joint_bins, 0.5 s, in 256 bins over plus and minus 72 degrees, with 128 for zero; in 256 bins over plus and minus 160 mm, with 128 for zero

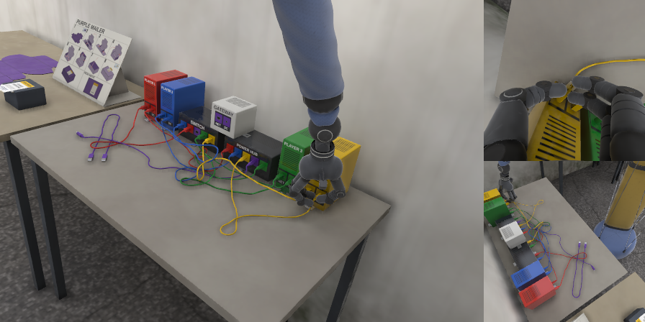R joints 49 92 -102 73 -25 7 1, 375 -1054 46, 19 -18 -97, 20 97 -14, 4, tips 0 -8 157, 15 21 160, -15 16 160. Torso joints 919. Base. Camera -518 -732 673, 86 -9 -50, -4 -99 11

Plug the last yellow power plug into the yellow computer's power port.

127 129 128 130 129 127 129 37 128 121 128 128 129 129 128 135 129 128 128 128 128
